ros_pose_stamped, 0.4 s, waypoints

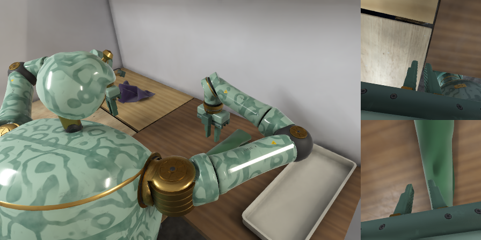R 458 -251 78, -1 0 -100, -46 -89 1, 31. L 433 150 141, 0 0 -100, -46 -89 0, 14. Base. Camera -180 -376 631, 75 29 -59, 32 -94 -6
right_pose: {position: {x: 0.4583, y: -0.2512, z: 0.0778}, orientation: {x: 0.972, y: -0.234, z: -0.006, w: 0.003}}
right_gripper: {position: 0.0305}
left_pose: {position: {x: 0.4328, y: 0.1505, z: 0.1411}, orientation: {x: 0.972, y: -0.236, z: 0.000, w: 0.001}}
left_gripper: {position: 0.0145}
base: {forward: 0.0000, left: 0.0000, turn_left: 0.000}

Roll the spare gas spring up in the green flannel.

right_pose: {position: {x: 0.4674, y: -0.2308, z: 0.0772}, orientation: {x: 0.972, y: -0.235, z: -0.005, w: 0.001}}
left_pose: {position: {x: 0.4326, y: 0.1505, z: 0.1410}, orientation: {x: 0.972, y: -0.236, z: 0.000, w: 0.001}}
base: {forward: 0.0000, left: 0.0001, turn_left: 0.000}
